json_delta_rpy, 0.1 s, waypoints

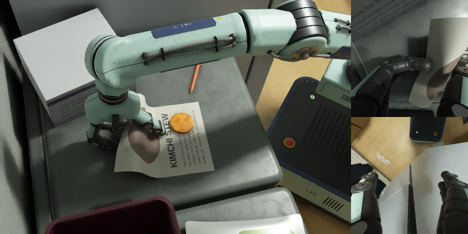R 490 -224 1153, 0 0 -100, 0 100 0, 152, tips 0 -92 177, 15 90 178, -15 90 178. L 549 774 923, 6 6 -100, -74 -67 -8, 80, tips 0 114 163, 15 26 128, -15 -2 172. Camera 213 1144 1810, 23 -48 -85, -86 -50 5

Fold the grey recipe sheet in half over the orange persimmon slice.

{"right": {"position": {"x": -0.1, "y": -0.3, "z": 0.1}}, "left": {"position": {"x": 0.4, "y": 1.3, "z": 0.6}, "rotation": {"roll": 0.6, "pitch": -0.7, "yaw": 0.0}, "grip": 0.51, "thumb": {"thumb_x": 0.0, "thumb_y": -3.3, "thumb_z": 1.8}, "index": {"index_x": 0.0, "index_y": 0.1, "index_z": -4.1}, "middle": {"middle_x": 0.0, "middle_y": 1.3, "middle_z": -0.2}}}
